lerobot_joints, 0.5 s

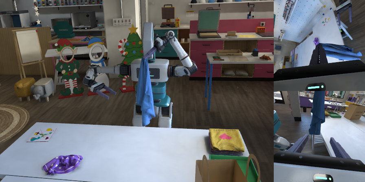R joints 102 95 -104 110 154 -60 -79, 404 -263 965, 26 89 -38, 96 -28 0, 91. L joints 108 25 -35 95 88 -99 -28, 447 40 1292, 54 -63 -55, -74 -5 -67, 3. Torso joints 254. Base. Camera 2229 408 1725, -91 -22 -35, -22 97 -4
{"right_j1.pos": 102.0, "right_j2.pos": 95.1, "right_j3.pos": -104.0, "right_j4.pos": 110.2, "right_j5.pos": 153.7, "right_j6.pos": -60.4, "right_j7.pos": -78.8, "right_grip.pos": 71, "left_j1.pos": 107.7, "left_j2.pos": 25.2, "left_j3.pos": -35.2, "left_j4.pos": 95.0, "left_j5.pos": 88.3, "left_j6.pos": -98.7, "left_j7.pos": -27.6, "left_grip.pos": 2, "t1.pos": 253.7, "forward.pos": 0.0, "left.pos": 0.0, "turn_left.pos": 0.0}

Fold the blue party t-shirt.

{"right_j1.pos": 102.0, "right_j2.pos": 95.1, "right_j3.pos": -104.0, "right_j4.pos": 110.2, "right_j5.pos": 153.7, "right_j6.pos": -60.4, "right_j7.pos": -78.8, "right_grip.pos": 71, "left_j1.pos": 107.7, "left_j2.pos": 25.3, "left_j3.pos": -35.2, "left_j4.pos": 95.1, "left_j5.pos": 88.2, "left_j6.pos": -98.7, "left_j7.pos": -27.6, "left_grip.pos": 3, "t1.pos": 253.7, "forward.pos": -0.1, "left.pos": 0.0, "turn_left.pos": 0.0}
